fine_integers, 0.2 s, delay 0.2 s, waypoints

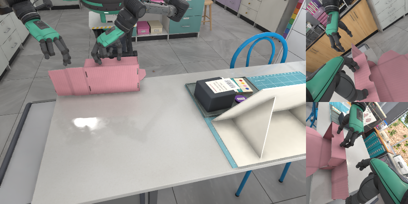R 568 -223 931, 12 -4 -99, 63 78 5, 88, tips 15 -5 124, 24 98 125, 6 98 125, -10 40 66, -21 39 60. L 558 -36 906, -1 -3 -100, -11 99 -3, 60, tips 20 -8 124, 24 -83 125, 6 -83 125, -10 -40 66, -21 -39 60. Base. Camera 1272 -10 1284, -74 16 -65, 20 98 2
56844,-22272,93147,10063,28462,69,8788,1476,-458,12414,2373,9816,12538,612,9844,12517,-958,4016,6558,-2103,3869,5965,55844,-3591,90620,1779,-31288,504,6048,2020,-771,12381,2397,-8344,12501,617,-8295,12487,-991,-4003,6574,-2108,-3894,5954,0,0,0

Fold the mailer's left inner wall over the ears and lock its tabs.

56959,-22282,89946,10220,28431,122,8790,1492,-357,12418,2371,9714,12540,611,9764,12516,-964,4086,6533,-2079,3862,5970,56183,-3494,89108,1658,-31287,879,4548,757,-1396,12379,2398,-8362,12502,616,-8301,12484,-1000,-4012,6525,-2134,-3898,5891,-32,4,-4
